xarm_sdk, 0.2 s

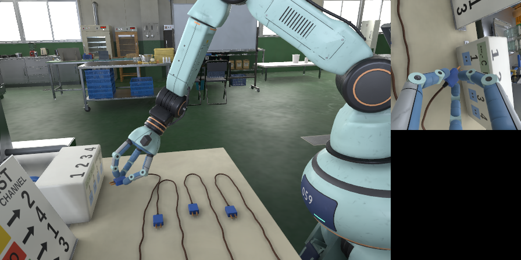R 564 -144 87, 62 31 -72, 70 -63 34, 21, tips 0 -21 146, 11 7 143, -19 10 146. Base. Camera 469 557 445, -15 -93 -32, -99 17 -2
arm.set_servo_cartesian([563.9, -143.9, 86.9, 154.9, -37.6, 64.0])
arm.set_gripper_position(125)
arm.move_thumb(0.0, -21.3, 146.0)
arm.move_index(11.2, 6.5, 143.2)
arm.move_middle(-18.6, 10.1, 146.0)
base.move(0.0, 0.0, 0.0)

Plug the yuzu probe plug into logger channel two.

arm.set_servo_cartesian([566.3, -155.2, 83.5, 154.9, -37.2, 55.1])
arm.set_gripper_position(34)
arm.move_thumb(0.0, -15.5, 143.9)
arm.move_index(11.0, 6.1, 143.1)
arm.move_middle(-14.1, 3.0, 143.2)
base.move(-0.1, 0.0, 0.0)
